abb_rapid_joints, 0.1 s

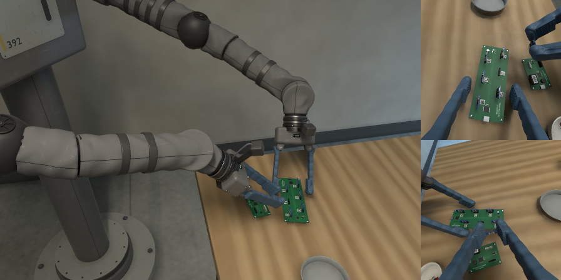R joints 72 11 -98 64 -143 33 34, 744 73 833, 62 45 -64, 59 -81 0, 20. L joints 69 16 -85 22 -76 65 -93, 761 170 780, 28 -55 -79, -89 -45 0, 74. Camera 875 -463 1435, -39 67 -63, 86 50 0
T_ROB_R: MoveAbsJ [71.9,11.2,-97.5,64.0,-143.3,32.7,34.5], vmax, fine, tool0;
T_ROB_R: g_MoveTo 20.4;
T_ROB_L: MoveAbsJ [69.0,15.7,-84.8,21.6,-75.5,64.6,-93.1], vmax, fine, tool0;
T_ROB_L: g_MoveTo 73.5;

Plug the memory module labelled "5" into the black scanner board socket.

T_ROB_R: MoveAbsJ [74.4,19.1,-102.1,70.9,-127.8,24.5,22.2], vmax, fine, tool0;
T_ROB_R: g_MoveTo 0.0;
T_ROB_L: MoveAbsJ [69.9,18.9,-85.7,28.3,-76.5,63.1,-88.2], vmax, fine, tool0;
